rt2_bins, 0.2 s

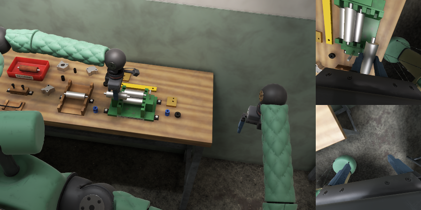R 510 -715 235, 0 0 -100, 0 -100 0, 110. L 626 -118 134, 0 0 -100, -99 -13 0, 31. Base. Camera -305 -482 1228, 64 12 -76, 25 -97 6

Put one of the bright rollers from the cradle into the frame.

0 128 128 128 128 128 128 0 133 96 120 128 128 128 255 128 128 128
